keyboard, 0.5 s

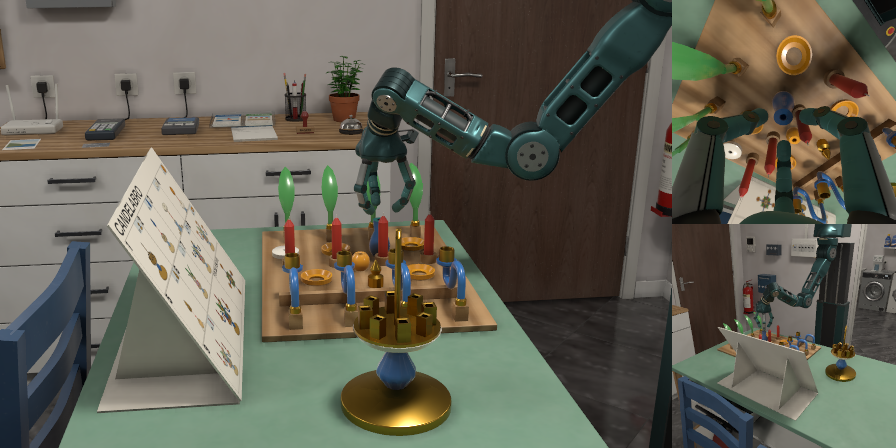R 83 451 1437, 0 100 0, 26 0 -97, 44, tips 0 -30 152, 26 15 152, -26 15 152. Base. Camera 571, 0 32 95, 100 1 0

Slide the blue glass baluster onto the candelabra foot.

> a1 f32 s1 x1
